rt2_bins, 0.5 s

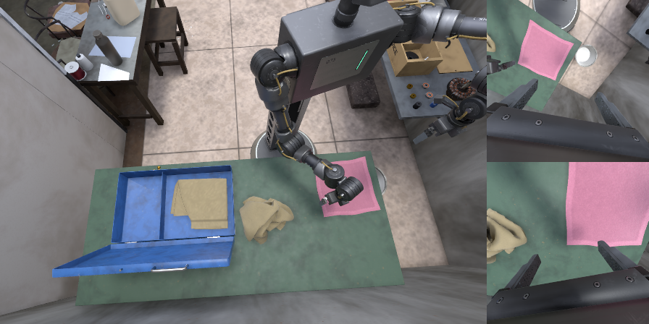R 520 -87 185, 0 0 -100, 0 100 0, 110. L 453 249 484, 1 0 -100, 0 100 0, 110. Base. Camera 594 -524 1333, -32 9 -94, 35 94 -3

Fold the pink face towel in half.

0 128 128 89 128 128 128 0 128 128 89 128 128 128 0 128 128 128
